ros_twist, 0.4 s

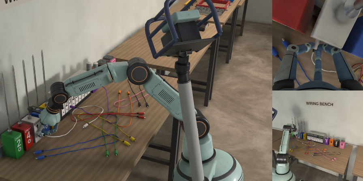R 610 281 46, 41 0 -91, -7 -100 -3, 7, tips 0 -18 145, 5 5 145, -6 6 142. Base. Camera -302 1491 1005, 32 -84 -45, -93 -37 3

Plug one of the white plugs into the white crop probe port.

twist: {linear: {x: -0.028, y: -0.003, z: 0.042}, angular: {x: 0.00, y: 0.02, z: 0.03}}
gripper: {position: 0.010}
thumb: {thumb_x: 0.000, thumb_y: -0.008, thumb_z: 0.000}
index: {index_x: 0.007, index_y: 0.003, index_z: 0.000}
middle: {middle_x: -0.004, middle_y: 0.002, middle_z: 0.001}
cmd_vel: {linear: {x: 0.000, y: 0.000}, angular: {z: 0.000}}
